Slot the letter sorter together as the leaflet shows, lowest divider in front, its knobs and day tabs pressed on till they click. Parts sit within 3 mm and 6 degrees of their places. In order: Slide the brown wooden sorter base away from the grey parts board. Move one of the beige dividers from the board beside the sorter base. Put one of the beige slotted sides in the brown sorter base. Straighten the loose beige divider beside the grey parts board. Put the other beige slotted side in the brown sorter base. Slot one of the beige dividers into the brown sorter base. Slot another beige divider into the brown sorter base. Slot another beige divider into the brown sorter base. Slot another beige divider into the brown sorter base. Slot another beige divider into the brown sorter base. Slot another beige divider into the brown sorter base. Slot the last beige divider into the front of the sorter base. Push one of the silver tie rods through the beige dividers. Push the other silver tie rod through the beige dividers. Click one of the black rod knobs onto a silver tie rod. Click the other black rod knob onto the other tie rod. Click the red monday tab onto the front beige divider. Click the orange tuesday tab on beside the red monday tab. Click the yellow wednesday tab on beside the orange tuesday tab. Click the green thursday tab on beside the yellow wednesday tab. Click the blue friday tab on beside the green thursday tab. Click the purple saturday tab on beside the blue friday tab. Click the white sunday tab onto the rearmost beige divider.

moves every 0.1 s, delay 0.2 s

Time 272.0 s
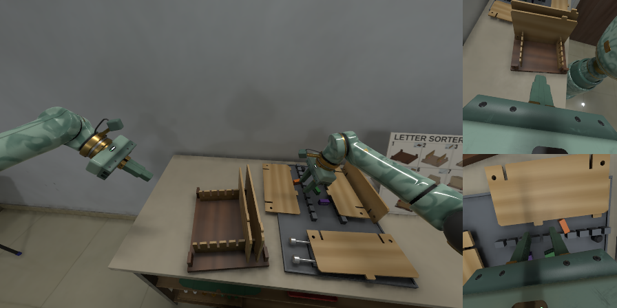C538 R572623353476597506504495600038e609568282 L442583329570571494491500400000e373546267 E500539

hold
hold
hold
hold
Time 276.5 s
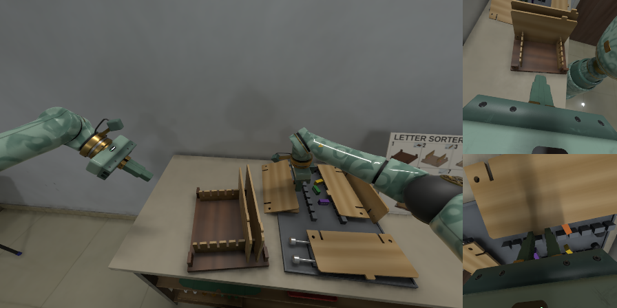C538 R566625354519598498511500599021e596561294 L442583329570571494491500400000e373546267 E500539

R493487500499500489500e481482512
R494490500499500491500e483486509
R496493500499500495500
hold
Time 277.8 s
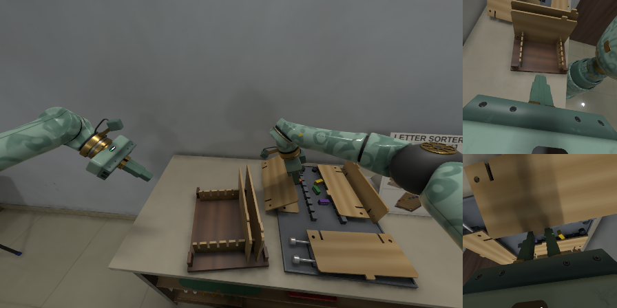C538 R563613355539592498507499600021e586547301 L442583329570571494491500400000e373546267 E500539

R508481501500494498500
R509482501500494498500
R509484502500495498500
R508487501500496499500
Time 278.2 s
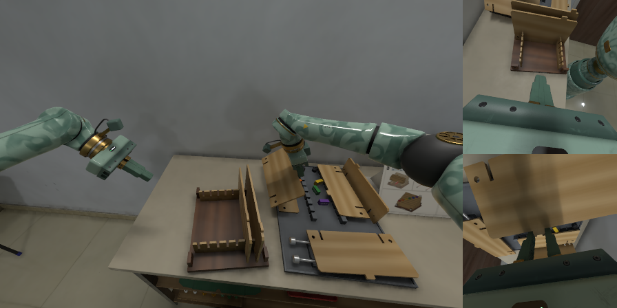C538 R565606356541591501499499600021e587542301 L442583329570571494491500400000e373546267 E500539

R505492500
hold
hold
R499499500
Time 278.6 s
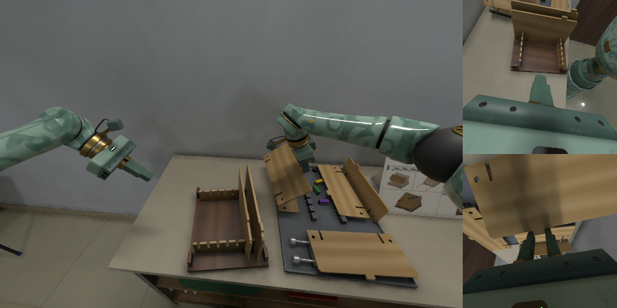C538 R568601356542591502495500600021e590539300 L442583329570571494491500400000e373546267 E500539

hold
hold
hold
R504496502501496499500
R508493505501490498500
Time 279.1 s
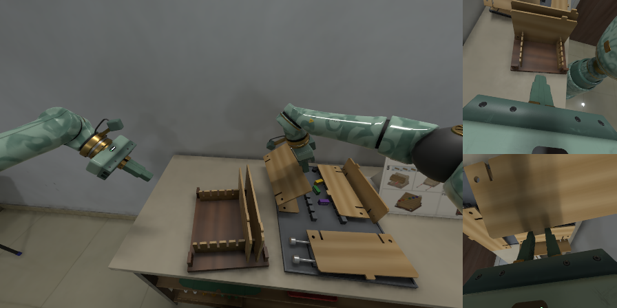C538 R568601356542591502495500600021e589538300 L442583329570571494491500400000e373546267 E500539

R515488509501482496500
R520483511501476495500
R522480513503472494500
R520480513504470494500
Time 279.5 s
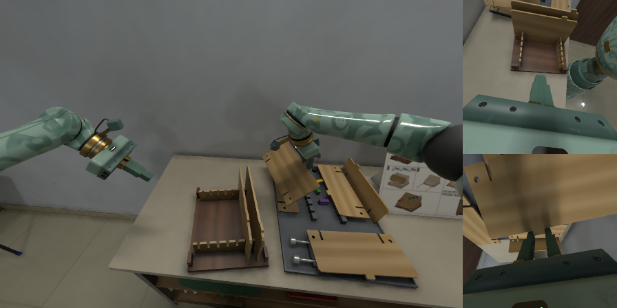C538 R572598359545589511477500597021e592537299 L442583329570571494491500400000e373546267 E500539

R513483512504469494500
R506485510504469494500
R498489508504469495500
R493491507504469497500
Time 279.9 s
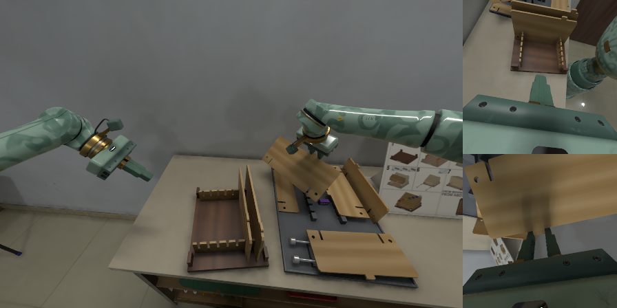C538 R579591365542584535437499578021e602532293 L442583329570571494491500400000e373546267 E500539

R489492505505469498500
R488492503505469498500 L501499499500500500534
R487492500505469498500 L506498500499497501500
R485493498505469499500 L514497500498493503500
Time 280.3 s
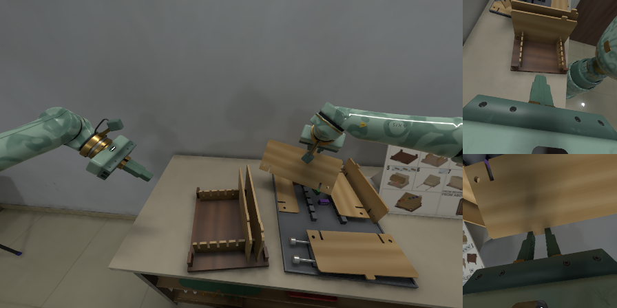C538 R576587368526579556410499543021e611533287 L442583329570571494491500400000e373546267 E500539

R484494497505469500500 L526495500497487506500
R482495495504469501500 L537494500494482508500
R479496494504469501500 L545492500492478509500
R475497493503468501500 L548491500491476509500
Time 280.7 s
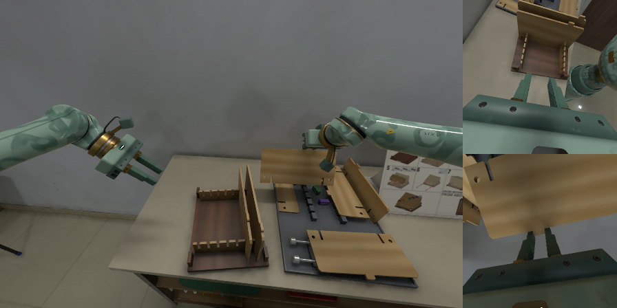C538 R569585367499574567400500499021e619535280 L450582329566575500504496400034e373545268 E500539

R474498492502468501500e504499495 L549490500489475508500e524478530
R473498490501468501500e502498497 L549490499488475506500
R473498487501468501500 L548490499487475505500
R472499484500468501500 L549490498486474503500
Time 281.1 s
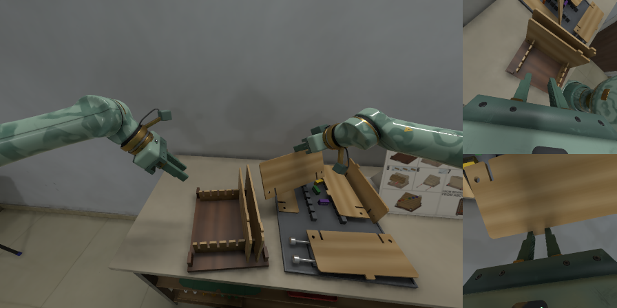C538 R559584364468572562411500455021e623537275 L470579330555583509538484409034e381539279 E500539

R470499483500468501500 L549490498486473501500
R468499483500469501500 L549491498486473500500
R466498484500470501500 L549490498486473498500
R464499484500470501500 L550489498486473496500
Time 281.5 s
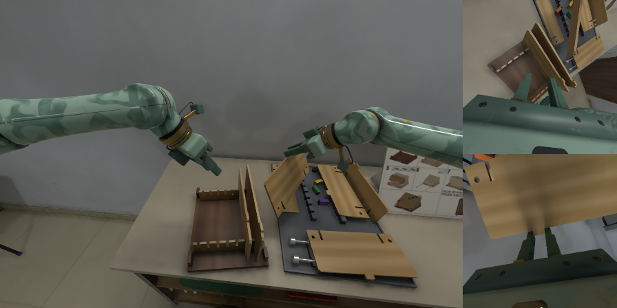C538 R547584358443571542440500420021e622538276 L490575329547587511569471434034e396528292 E500539

R464499483500471500500 L550489498486473495500
R467499483501474500500 L548492499487473494500e541482509
R475499486500479500500 L542499499490477493500
R484499491500486500500 L531508499493483494500
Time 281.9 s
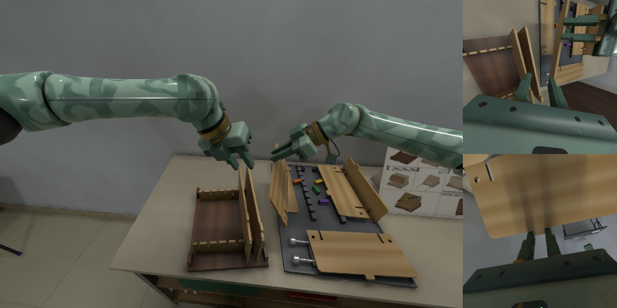C538 R533584351431570515478500402021e615541284 L511571329547587512586458472034e415520299 E500539

R492499496500493500500 L517513499496490496500
L506514499
R500499498 L500508499500499499500
hold
